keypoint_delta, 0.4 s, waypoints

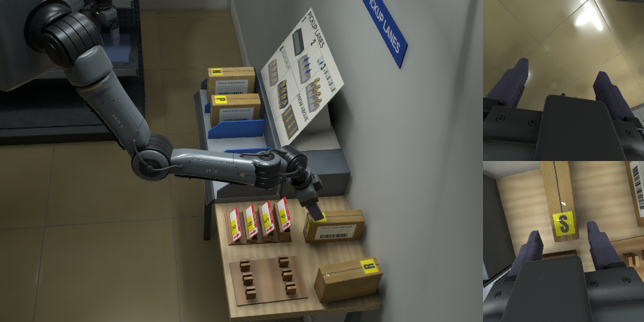R 293 1251 1077, 45 89 6, 12 0 -99, 64. L -418 1243 1852, 0 100 0, 75 0 -66, 94. Base. Camera 1397, 5 71 70, 100 -7 0

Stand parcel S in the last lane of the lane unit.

R538578504501501499501501499 L500500500 B500500500
